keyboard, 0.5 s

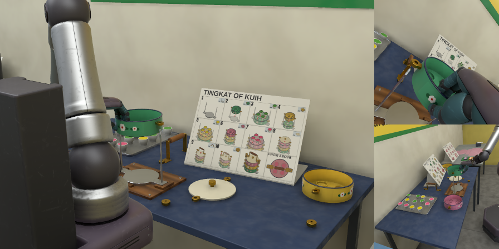R -233 446 1421, 29 93 22, 71 -36 60, 0, tips 16 40 124, 21 54 125, 4 51 125, -12 53 122, -28 63 109. Base. Camera 659, 0 30 95, 100 1 0

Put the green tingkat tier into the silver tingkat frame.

> f20 i1 ring 0 -1 -1 little 1 -1 0
